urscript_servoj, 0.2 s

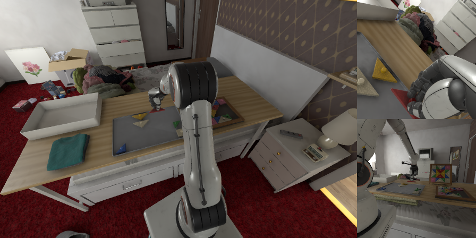R joints 17 25 101 37 27 -68, 718 -119 93, 5 1 -100, 99 14 5, 5, tips 21 53 177, 34 80 178, 9 80 178, -15 59 84, -31 57 77. Torso joints 460. Base. Camera 11 115 728, 60 -35 -72, -50 -86 0
servoj([0.3026, 0.4316, 1.7607, 0.6466, 0.4724, -1.1954])
rq_move(245)
set_thumb([0.021, 0.053, 0.177])
set_index([0.034, 0.080, 0.178])
set_middle([0.009, 0.080, 0.178])
set_ring([-0.015, 0.059, 0.084])
set_little([-0.031, 0.057, 0.077])
set_torso([0.460])
set_base([0.000, 0.000, 0.0000])

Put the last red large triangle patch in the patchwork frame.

servoj([0.3895, 0.4108, 1.7820, 0.6780, 0.5357, -1.3215])
rq_move(255)
set_thumb([0.021, 0.058, 0.175])
set_index([0.033, 0.078, 0.177])
set_middle([0.009, 0.077, 0.177])
set_little([-0.030, 0.057, 0.077])
set_base([0.000, 0.000, 0.0001])
